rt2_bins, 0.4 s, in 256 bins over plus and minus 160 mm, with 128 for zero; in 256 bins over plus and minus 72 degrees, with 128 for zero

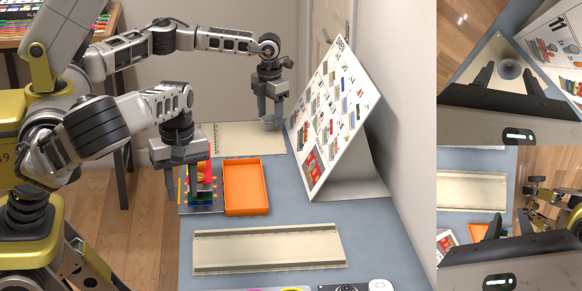R 303 -179 156, 0 0 -100, -98 -21 0, 34. L 563 368 40, 0 0 -100, 49 -87 0, 62. Base. Camera 306 -1413 912, 5 88 -47, 100 -8 -5

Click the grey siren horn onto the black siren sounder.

0 128 128 128 128 128 128 176 128 128 126 128 128 129 164 128 128 128
